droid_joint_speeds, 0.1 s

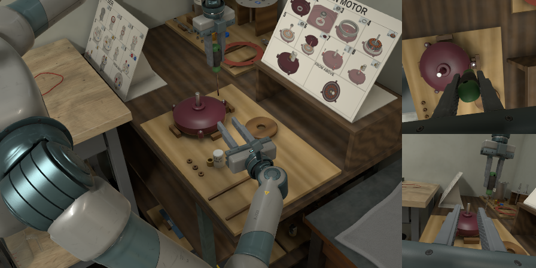R joints 28 23 -44 88 -59 42 -84, 600 62 200, 16 99 0, 99 -16 -1, 34. L joints 93 36 -105 70 -85 79 124, 737 324 235, 0 4 -100, 100 1 1, 33. Torso joints 840. Base. Camera 50 -782 1055, 36 66 -66, 84 -54 -8

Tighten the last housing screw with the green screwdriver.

[0.00, 0.00, 0.00, 0.01, 0.00, -0.01, 0.01, 0.74, -0.03, -0.11, -0.05, -0.17, 0.04, -0.03, 0.69, 1.00, -0.003, 0.000, 0.000, 0.00]
